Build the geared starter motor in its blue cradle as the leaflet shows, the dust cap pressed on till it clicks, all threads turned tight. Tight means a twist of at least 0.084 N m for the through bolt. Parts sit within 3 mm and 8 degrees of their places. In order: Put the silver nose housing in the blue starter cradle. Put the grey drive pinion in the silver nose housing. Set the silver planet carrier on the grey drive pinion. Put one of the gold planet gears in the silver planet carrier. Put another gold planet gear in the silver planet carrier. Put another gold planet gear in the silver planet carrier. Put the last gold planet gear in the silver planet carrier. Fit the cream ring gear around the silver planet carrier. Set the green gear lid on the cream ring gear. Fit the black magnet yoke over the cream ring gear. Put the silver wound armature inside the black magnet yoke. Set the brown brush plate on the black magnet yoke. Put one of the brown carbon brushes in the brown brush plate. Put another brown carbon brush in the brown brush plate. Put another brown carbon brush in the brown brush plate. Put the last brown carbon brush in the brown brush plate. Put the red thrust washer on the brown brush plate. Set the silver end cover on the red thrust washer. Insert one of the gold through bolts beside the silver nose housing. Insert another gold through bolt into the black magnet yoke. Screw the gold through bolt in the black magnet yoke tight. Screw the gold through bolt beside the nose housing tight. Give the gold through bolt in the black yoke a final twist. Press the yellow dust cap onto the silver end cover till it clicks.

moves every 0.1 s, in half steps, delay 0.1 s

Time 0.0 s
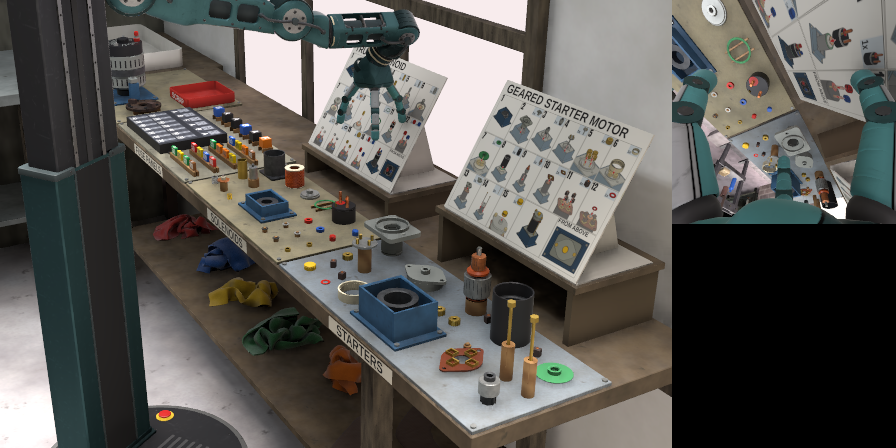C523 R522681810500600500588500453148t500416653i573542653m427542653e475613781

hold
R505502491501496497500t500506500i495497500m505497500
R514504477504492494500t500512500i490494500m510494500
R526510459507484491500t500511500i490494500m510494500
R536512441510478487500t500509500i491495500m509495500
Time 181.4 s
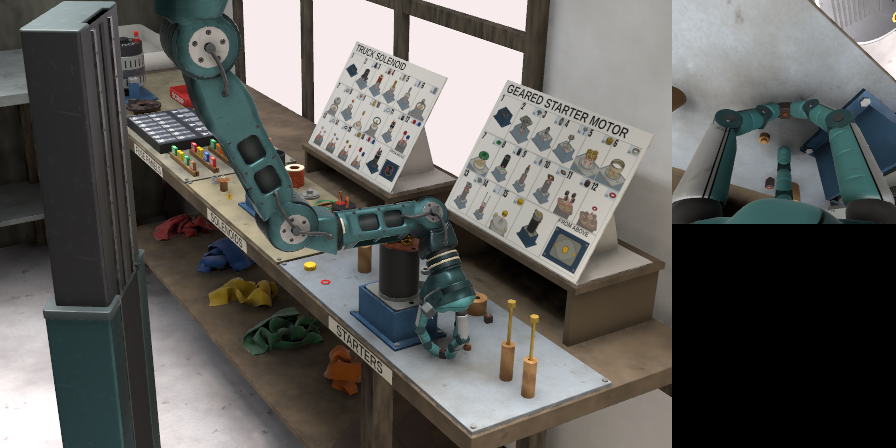C523 R550734643500600500447500585045t500486653i514508653m446531653e479667635

Rt500506498i496497500
Rt500507498i494496499
Ri492495497
Ri491495496
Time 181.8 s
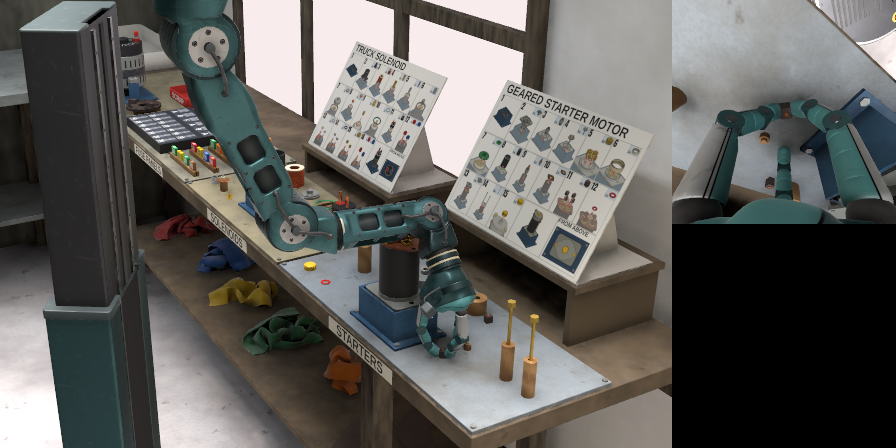C523 R550734643500600500447500585044t500488653i514508655m446531653e479667635

R500498500
R500484500
R500462500
R500434500
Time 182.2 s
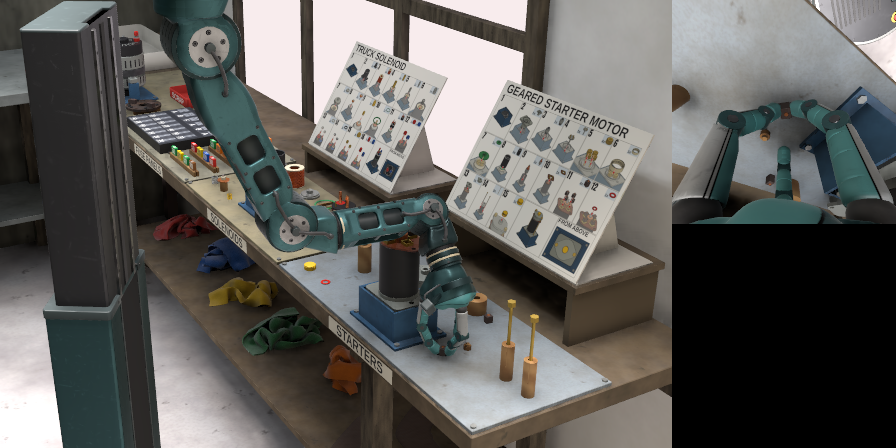C523 R550732643500600500447500585044t500488653i514508655m446531653e479667635

R500414502500498500500
R496404504500496500500
R494398508500494500500
R492398516500488502500
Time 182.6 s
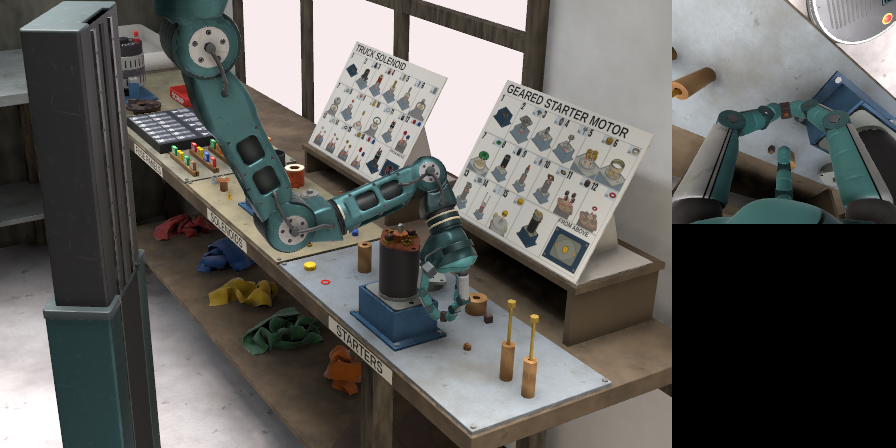C523 R549712643500600500445500584044t500488653i514508655m446531653e479667635

R487402522500482504500
R483414528498476504500
R479428531498470504500
R479446531498466504500
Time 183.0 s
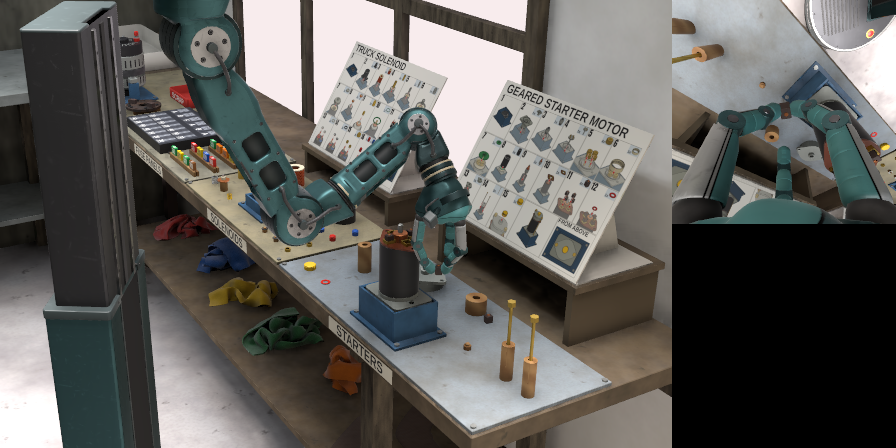C523 R546692649499600499433500574044t500488653i514508655m446531653e482666638

R481460530500464504500
R481472530500464506500
R481480528500466506500
R483484528500466504500
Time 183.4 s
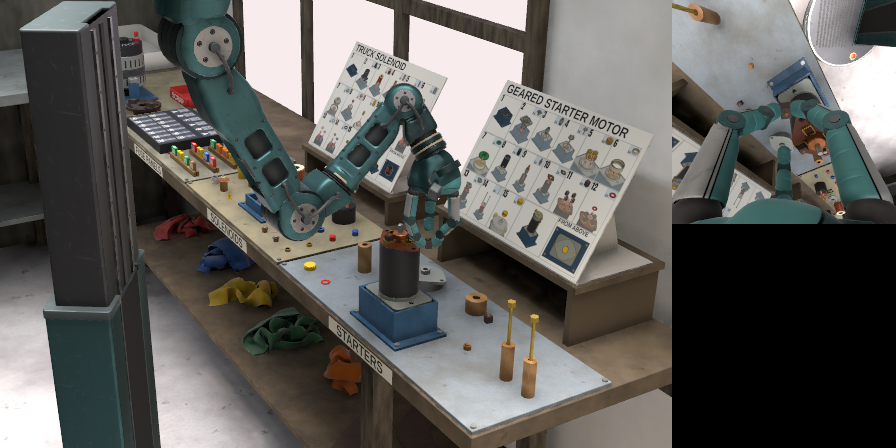C523 R541684655496600497415498553044t500488653i514508655m446531653e482665641

R483486530500466504500
R481486530500466504500
R479488531502466504500
R477498535502466506500
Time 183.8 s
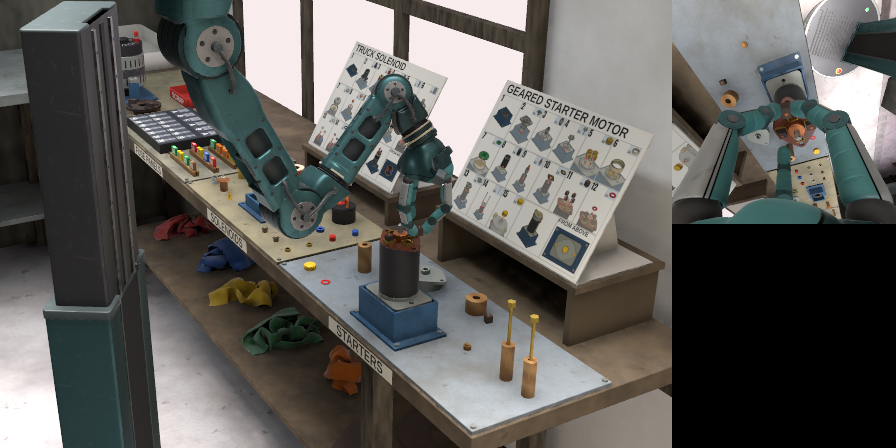C523 R537681662494600496405495529044t500488653i514508655m446531653e481665643

R477508533502470506500
R485522524502480502500
R492532512
R496524502500498500500
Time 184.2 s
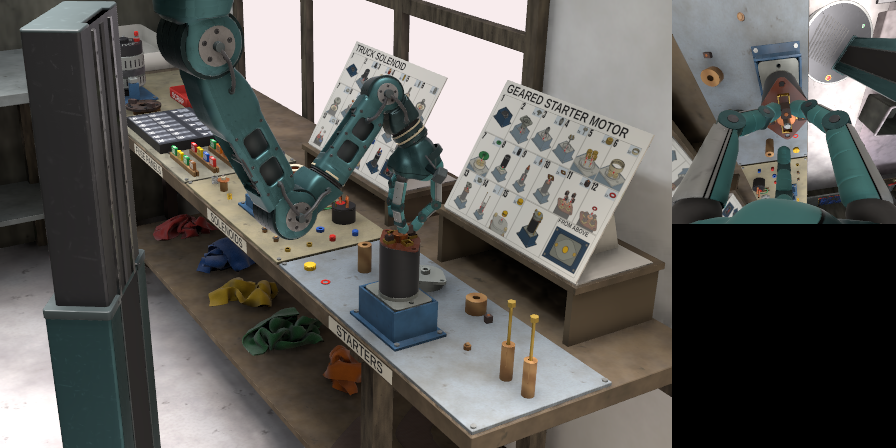C523 R533684668492600495401493511044t500488653i514508655m446531653e479666643

hold
R502500500
hold
hold
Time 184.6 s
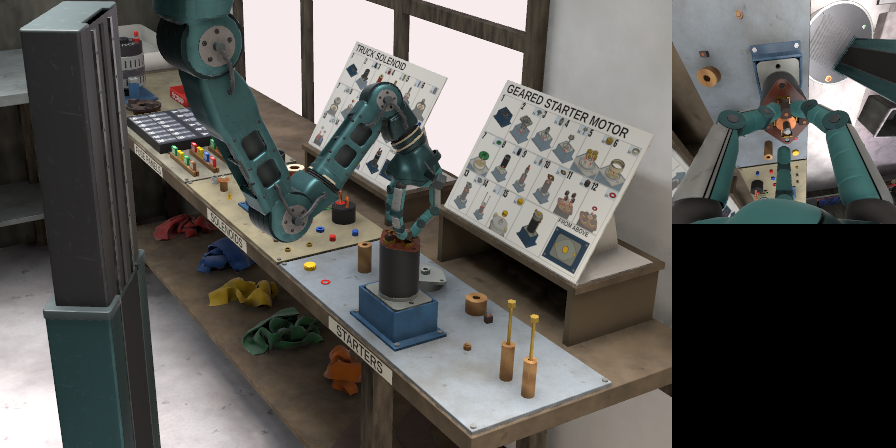C523 R533686668492600495401493511044t500488653i514508655m446531653e477666642

R500504500500500504500
R502508500498498506500
R502512500
R500514500500500502500
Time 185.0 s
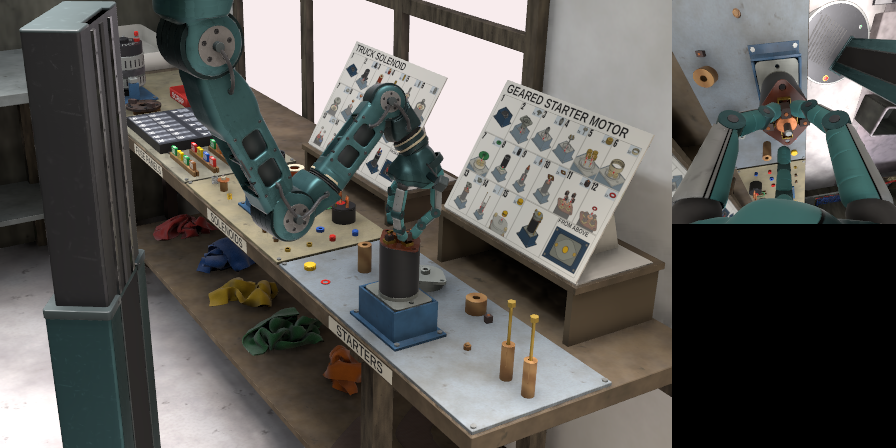C523 R533687668490599494401490510044t500488653i514508655m446531653e478666643

hold
R500502500
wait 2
Rt500495499i503502500
R500500500i505503500
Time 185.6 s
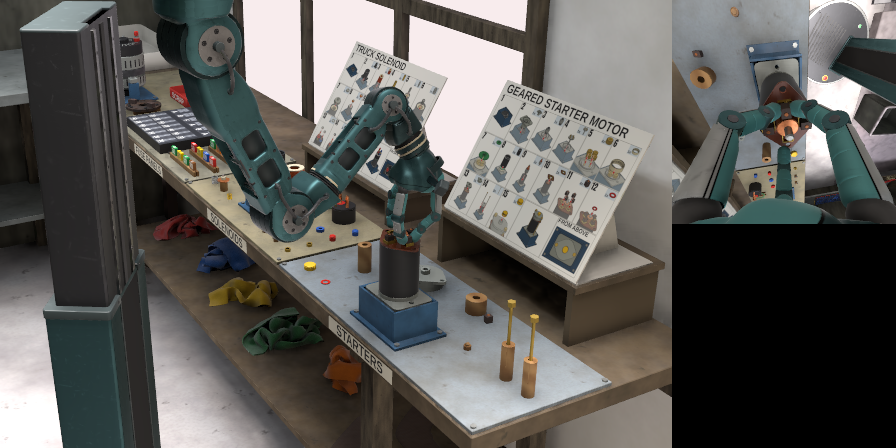C523 R533688668489599494401489510043t500488653i514508655m446531653e477666642

Rt500495499i505503500
Rt500495499i503502500
Rt500493501i501500499
Rt500495501
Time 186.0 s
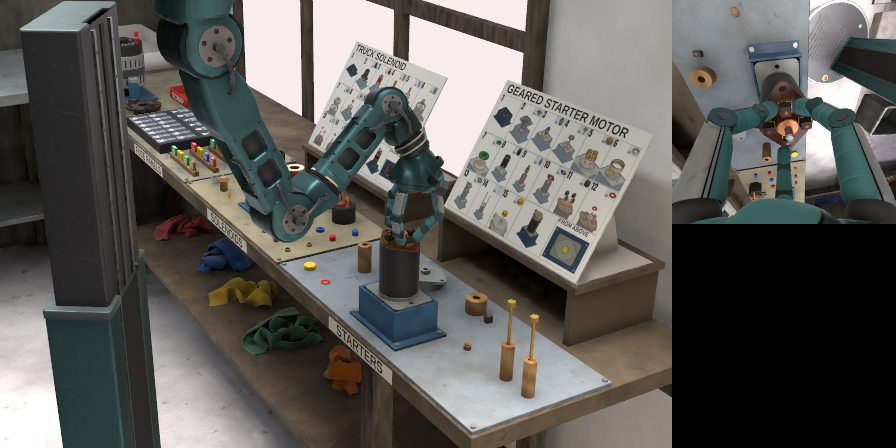C523 R533688668489599494401490510051t500482652i519511655m446531653e477666642

Rt500498501i500500499
Ri500500499
Ri500500499
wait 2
R500482500
R498464504500498500500
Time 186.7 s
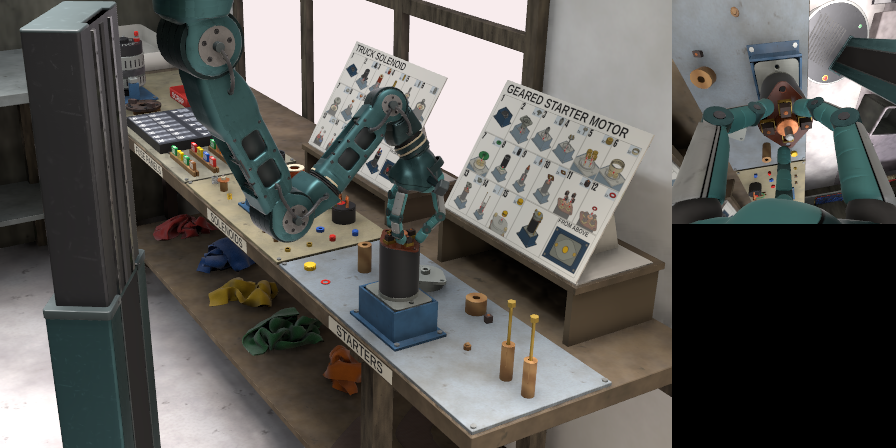C523 R533688668489599494401489510054t500478653i518510653m446531653e477666642

R491452524500488500500
R483450548502476502500
R474458565504468504500
R472470573504466502500
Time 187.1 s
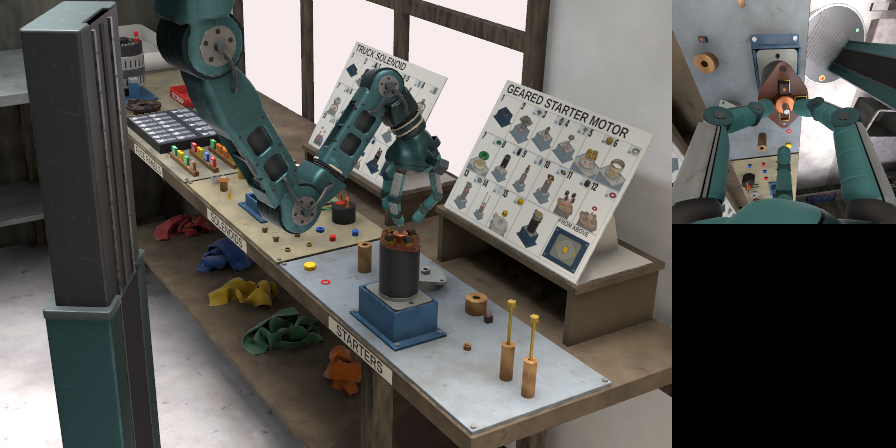C523 R531679673489599494401489501054t500478653i518510653m446531653e481664647

R470480579504466502500
R468484583504466502500
R464486585504466502500
R458486589504466502500
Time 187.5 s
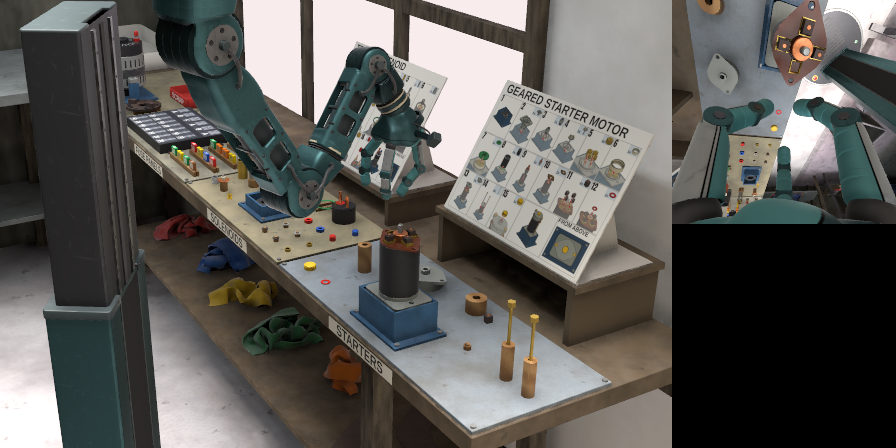C523 R525674691489599494404488475054t500478653i518510653m446531653e481660656

R452486589504468504500
R448486587504472502500
R442486583506474502500
R436486578504476502500
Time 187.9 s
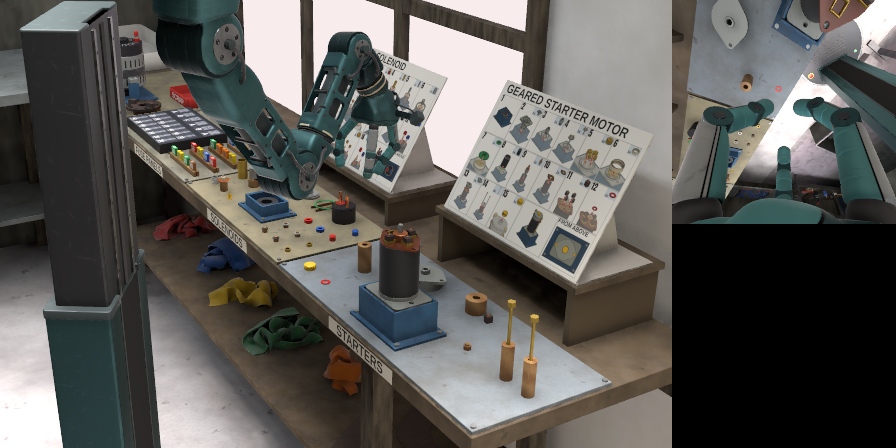C523 R515671710489599493413487452054t500478653i518510653m446531653e478656666

R432484574504480502500
R428484572504482502500
R424486568504482502500
R422486564502484502500
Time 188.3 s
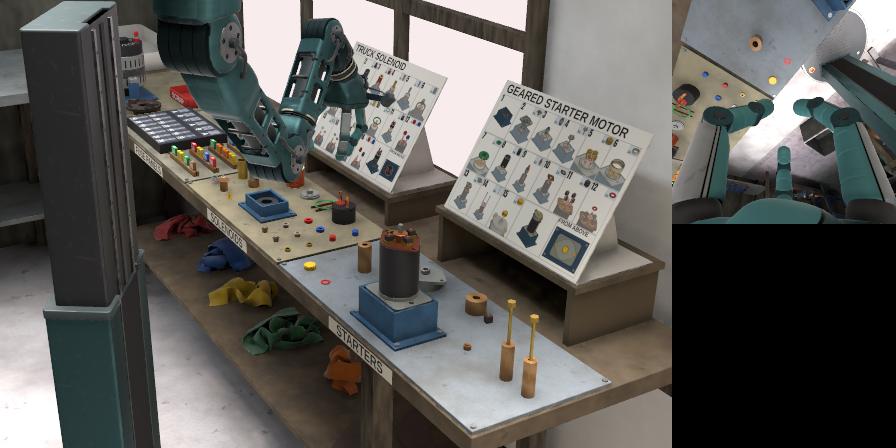C523 R500667727489599493423487438054t500478653i518510653m446531653e472652675

R424488562502486500500
R430488558504486500500
R447490543502490502500
R463492529
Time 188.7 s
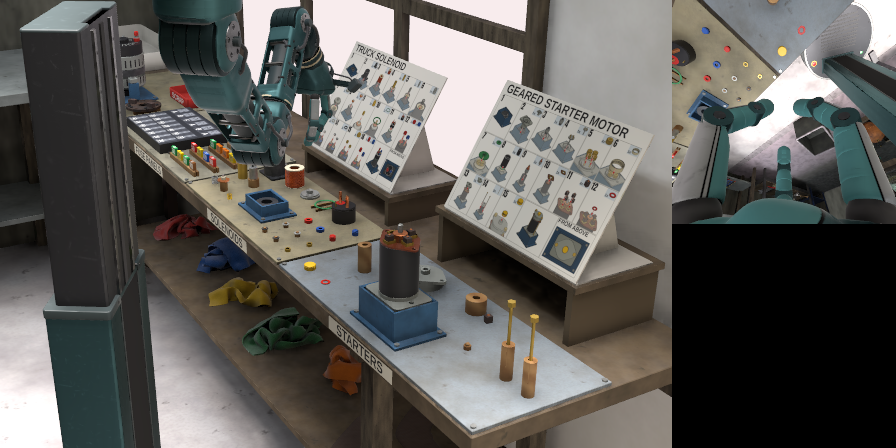C523 R483665741489599494431488429054t500478653i518510653m446531653e464647683

R484496516502498500500
R496500504
hold
hold
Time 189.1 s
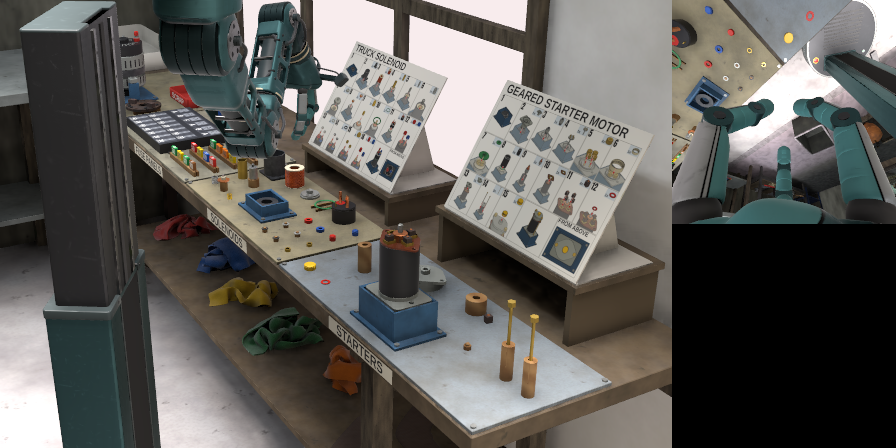C523 R478664745489599494432488427054t500478653i518510653m446531653e462645685

B500500498
B500500491
B500500481
B500500471
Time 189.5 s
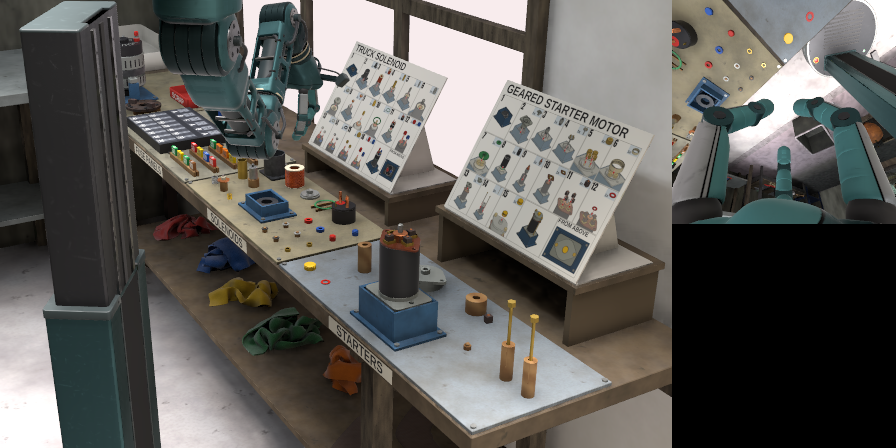C523 R479664745489599494432488428054t500478653i518510653m446531653e462646685

B500500463
R504498496 B500500455
B500500447
B500500439
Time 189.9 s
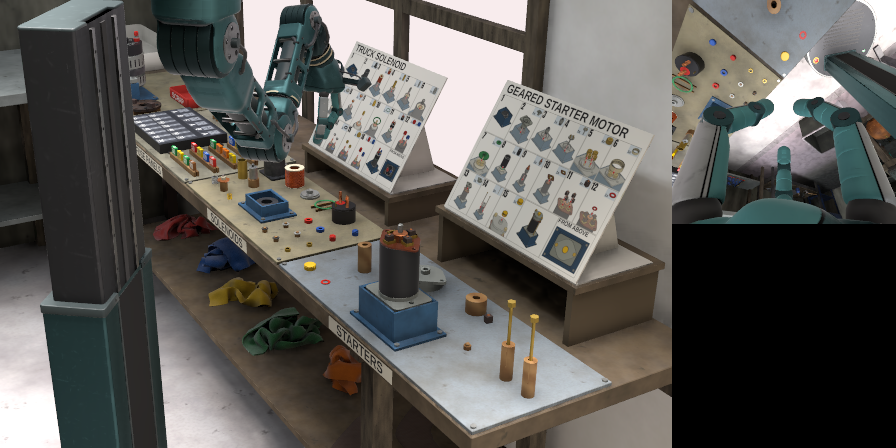C523 R492664738488599495424488436054t500478653i518510653m446531653e469646681

B500500434
R500500500500502500500 B500500429
B500500426
B500500423
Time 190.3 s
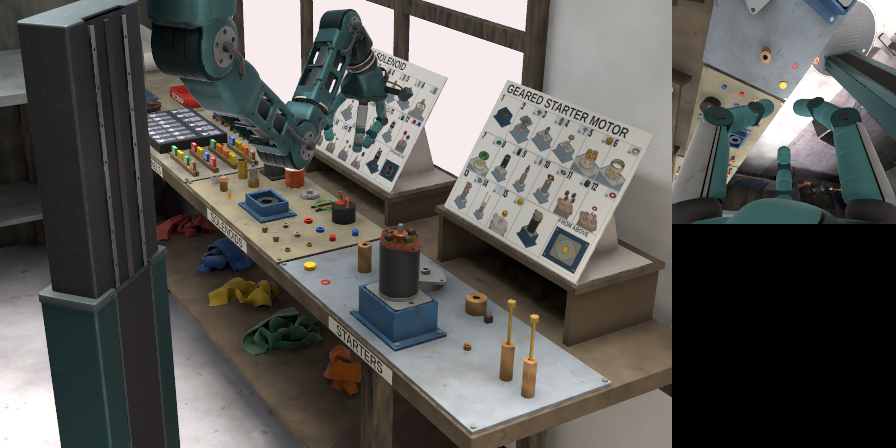C523 R514664723488599498413488453054t500478653i518510653m446531653e479646671

R499500498 B500500421
B500500420
B500500421
B500500422
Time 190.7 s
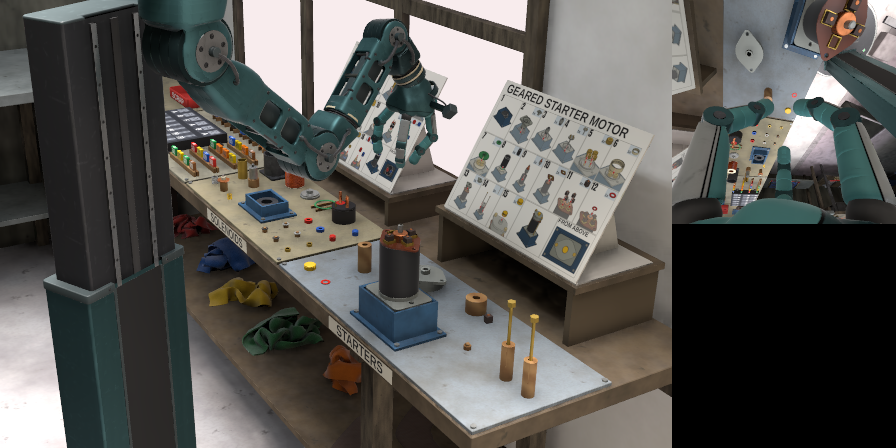C523 R535664700487599501404488475054t500478653i518510653m446531653e489646658

R500500500 B500500425
B500500430
B500500435
B500500442
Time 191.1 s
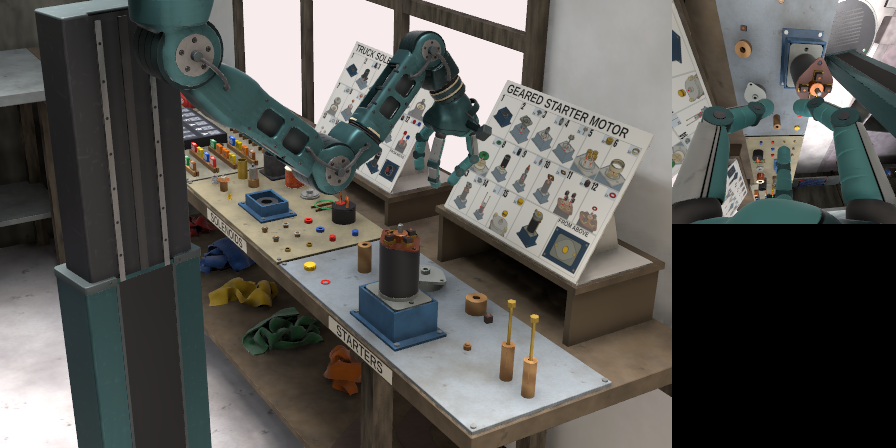C523 R550664674488599504401488498054t500478653i518510653m446531653e496646643

B500500449
B500500457
R499500502 B500500465
B500500475
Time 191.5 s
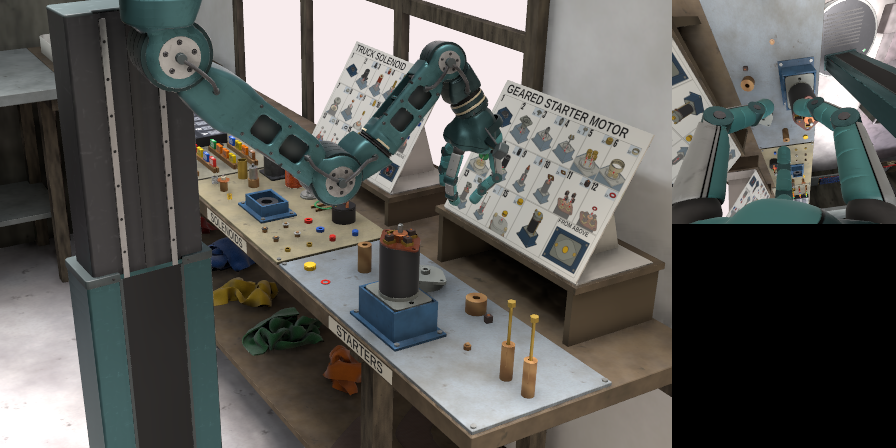C523 R556664654489599506402488514054t500478653i518510653m446531653e498646632

R500500503 B500500484
R499500504500498500500
B505500499
B516500501
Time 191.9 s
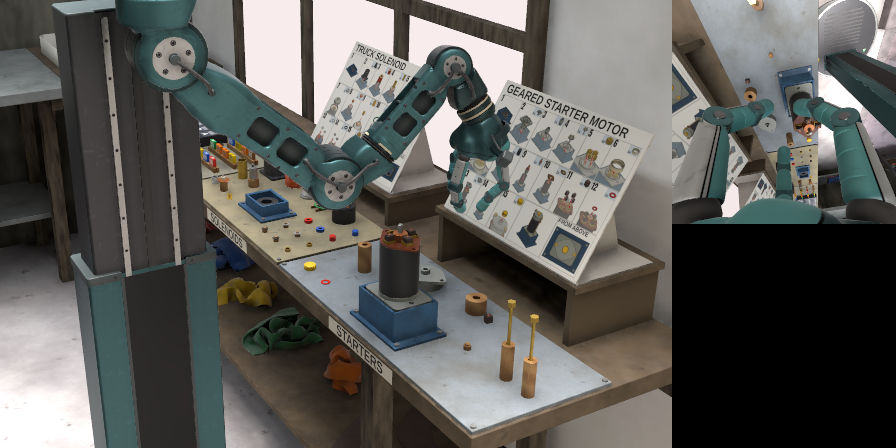C523 R557664647489599506402488519054t500478653i518510653m446531653e498646629

B528500500
B539500500
B548500500
B556500500
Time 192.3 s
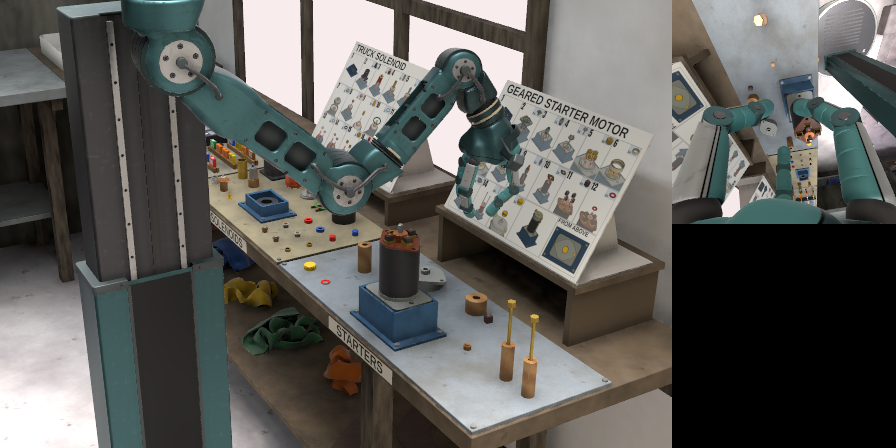C523 R562664639489599506402488518054t500478653i518510653m446531653e503646619

B560500500
B563500500
B564500500
B562500500
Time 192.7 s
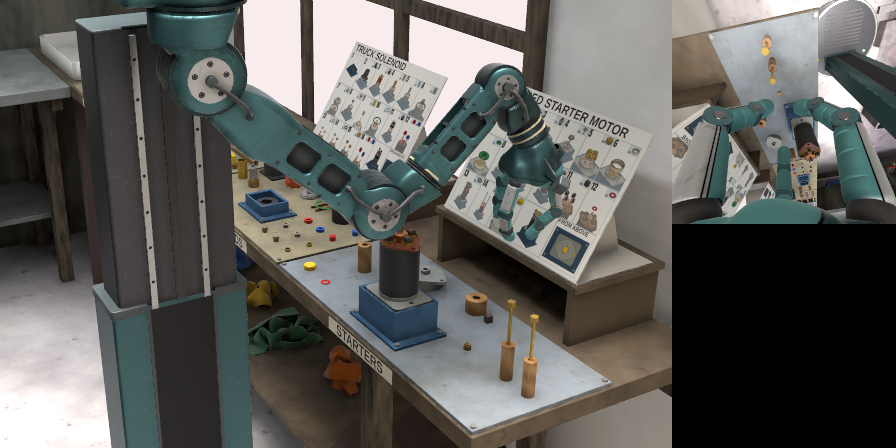C523 R575664615489599506402488518054t500478653i518510653m446531653e516646596

B558500500
B552500500
R498498503 B544500500
B533500500
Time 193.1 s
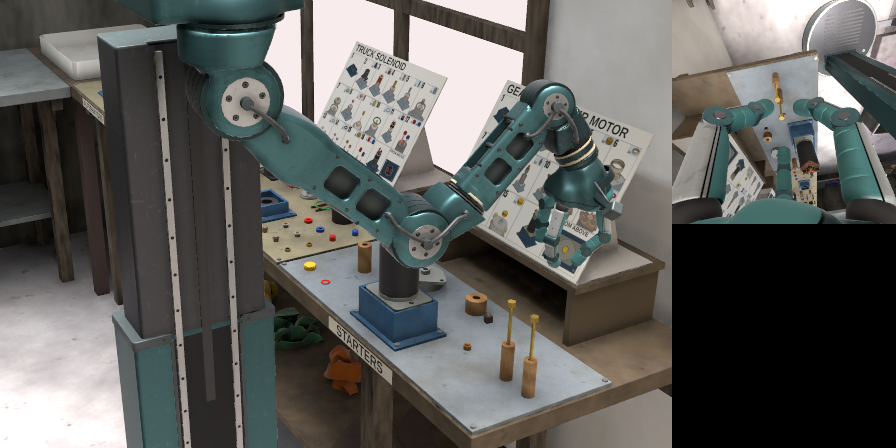C523 R588664592489599506402488518054t500478653i518510653m446531653e529646574

B522500499
B511500500
B503500503
B499500510
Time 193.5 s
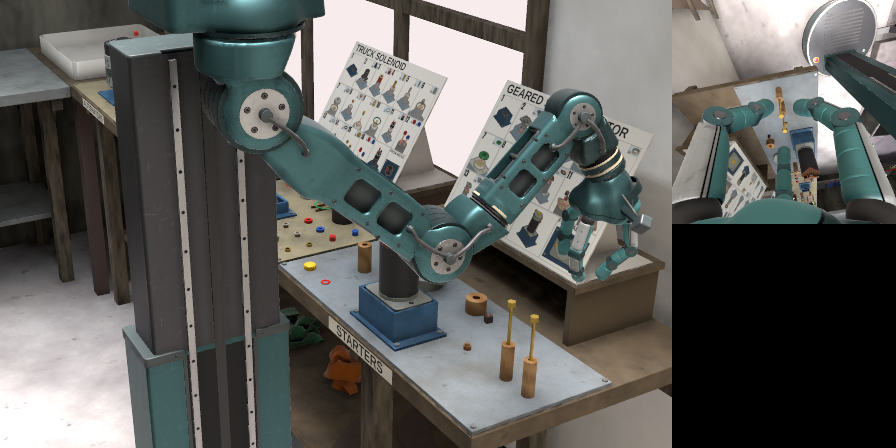C523 R594664582489599507402488518054t500478653i518510653m446531653e534646564

B499500520
B500500530
B500500539
R501500498 B500500547
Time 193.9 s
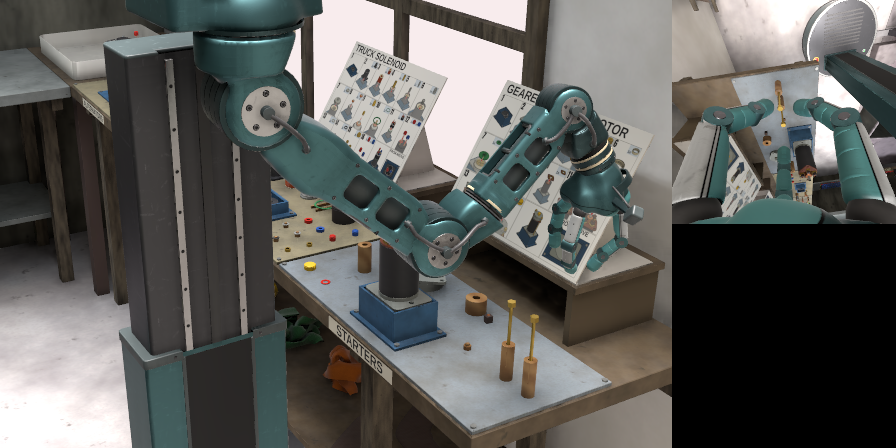C523 R591664590489599506402488513054t500478653i518510653m446531653e533646568

R499500502 B500500554
B500500561
B500500566
R499500501 B500500571
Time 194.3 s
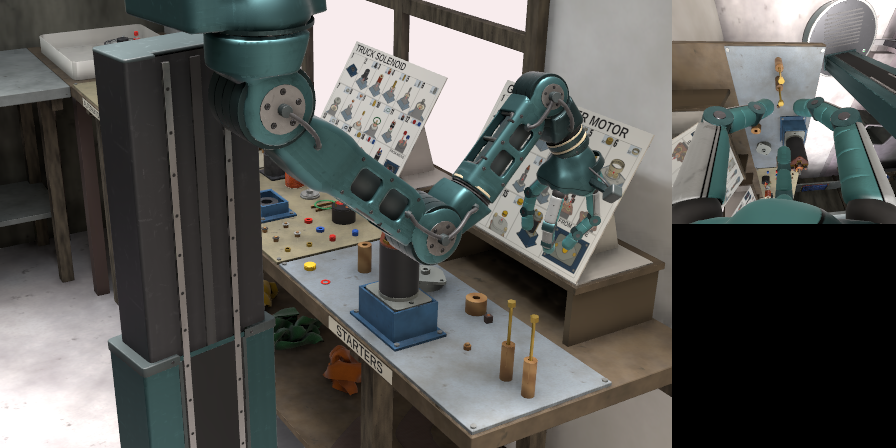C523 R585664610488599504401488497054t500478653i518510653m446531653e531646579

B500500575
R500500500 B500500578
B500500580
B500500580
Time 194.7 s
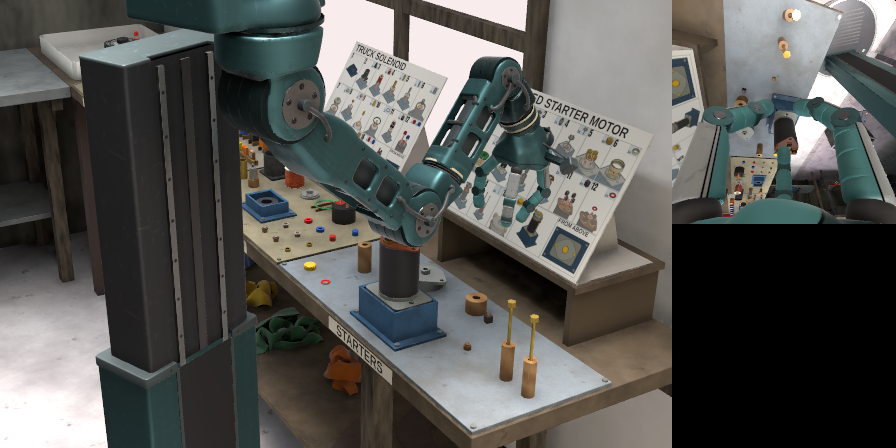C523 R570664636487599501404488475054t500478653i518510653m446531653e525646594

B500500580
B500500578
B500500575
B500500571
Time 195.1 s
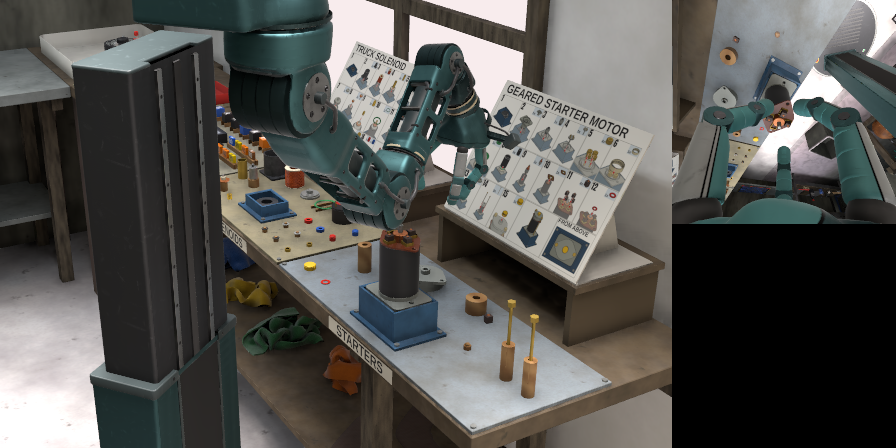C523 R549664660488599498413488452054t500478653i518510653m446531653e515645608

B500500566
B500500560
B500500553
B500500546
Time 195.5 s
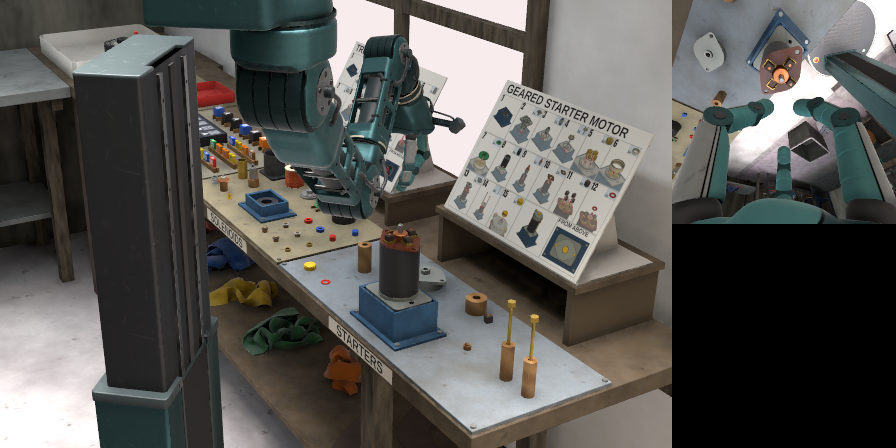C523 R526664675488599495425488435054t500478653i518510653m446531653e504645617

R502500498 B500500538
B500500529
B500500520
R502500498 B500500510
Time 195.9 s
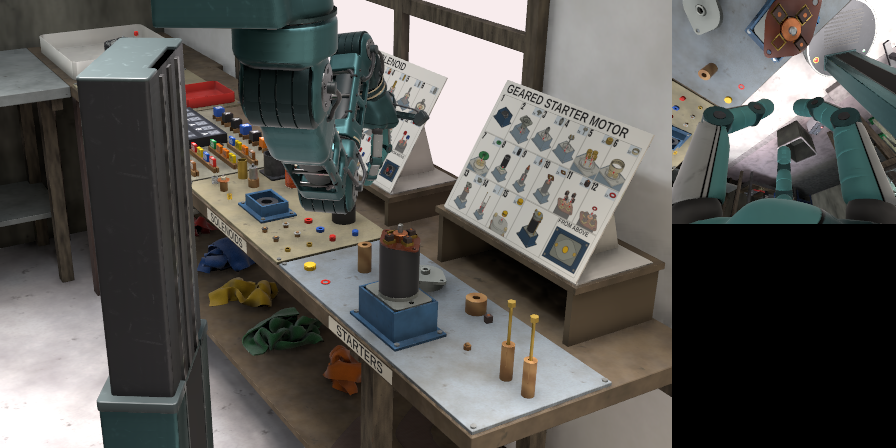C523 R512664681489599494433488427054t500478653i518510653m446531653e497646621

hold
hold
B500500500
R500508500e500510500
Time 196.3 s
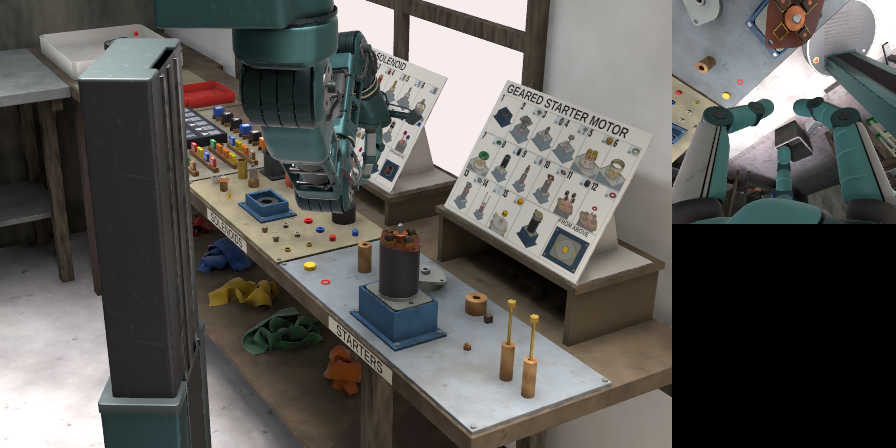C523 R510664682489599494434488425054t500478653i518510653m446531653e496646621

R500524500e500524500
R500540500e500538498
R500550500e498544496
R500548500e498544496
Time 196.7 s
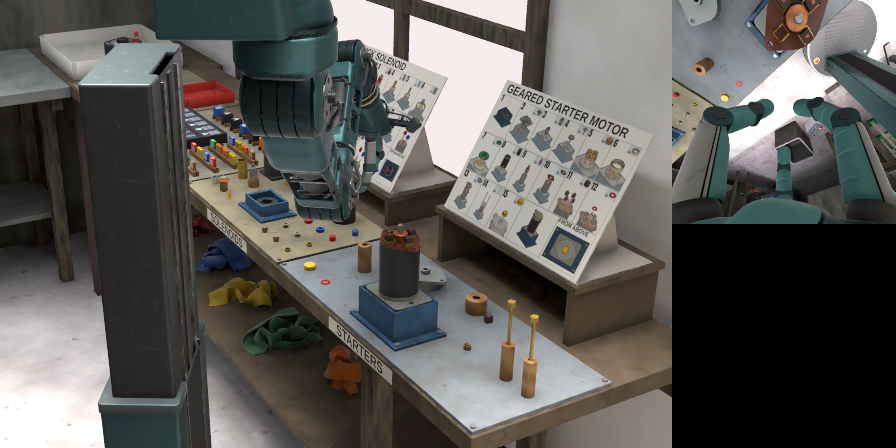C523 R510669682489599494434488425054t500478653i518510653m446531653e496650621

R500540500e500540500
R500538500e500540500
R500538500e500540500
R500534500e500538502
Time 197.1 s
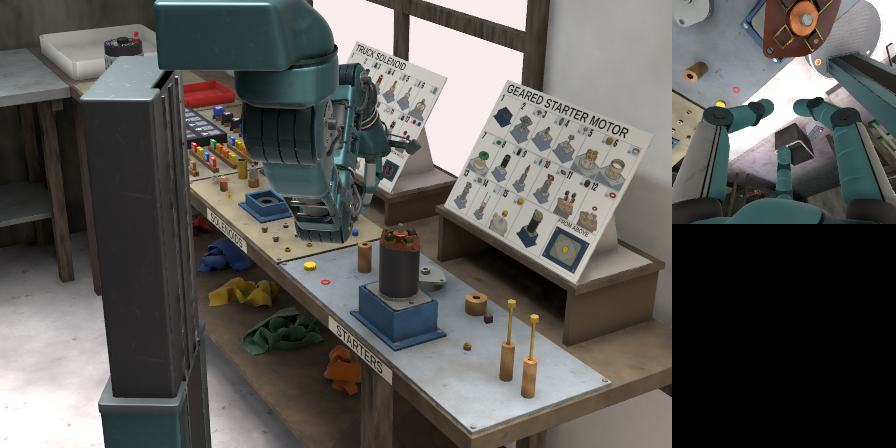C523 R510679682489599494434488425054t500478653i518510653m446531653e496660621

R500520500e502528506
hold
hold
hold
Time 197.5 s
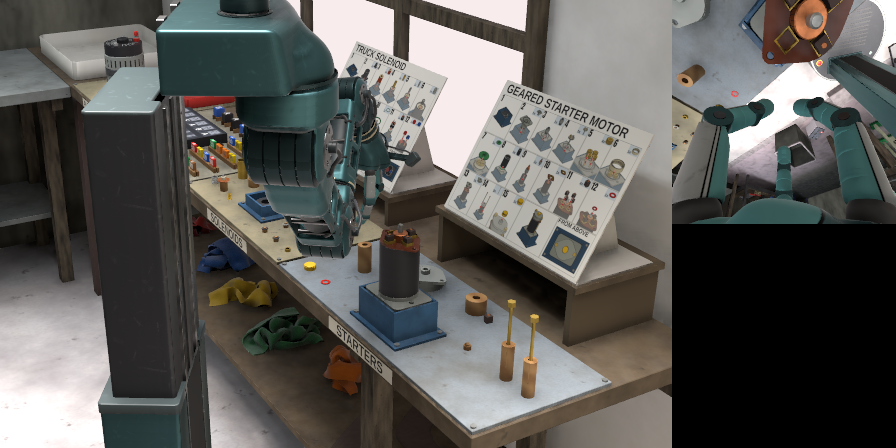C523 R510684682489599494434488425054t500478653i518510653m446531653e496666622

hold
hold
R520502503
R542502510500502498500
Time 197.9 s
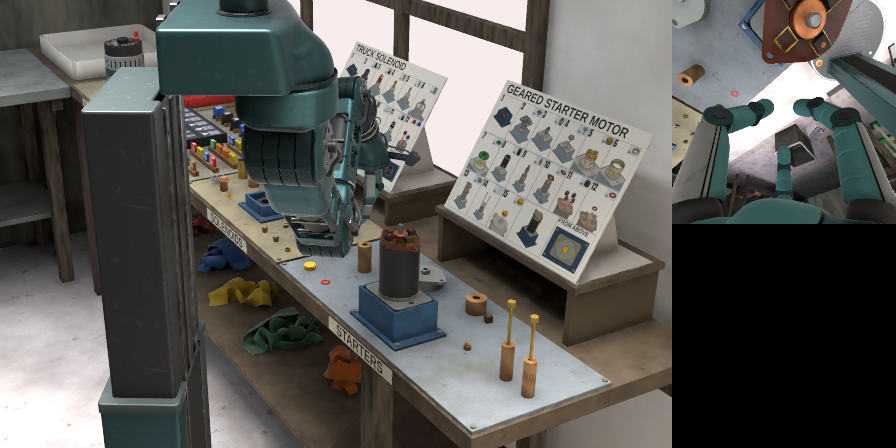C523 R510684682489599494434488425054t500478653i518510653m446531653e496666622

R569500518
R591500521502504498500
R603502518502506496500
R607504514502506494500
